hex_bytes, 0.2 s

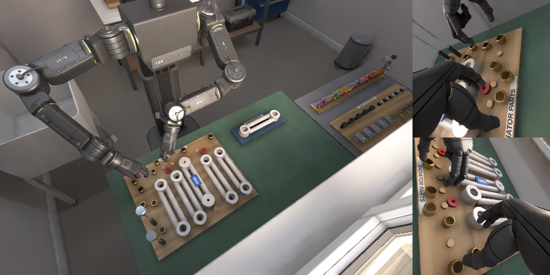R -262 764 319, 0 100 1, 97 0 -23, 54, tips 13 6 105, 20 73 106, 5 72 105, -8 34 56, -18 33 50. L -155 787 430, 0 100 1, 29 -1 96, 53, tips 13 -6 105, 20 -72 106, 5 -72 105, -8 -34 55, -18 -32 50. Base. Camera 1642, 2 84 54, 100 -2 0

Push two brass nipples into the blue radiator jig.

7667078B17F58137645478008008008008008008008008008008008008008008008657A58237F57E4821561800800800800800800800800800800800800800800800800800800
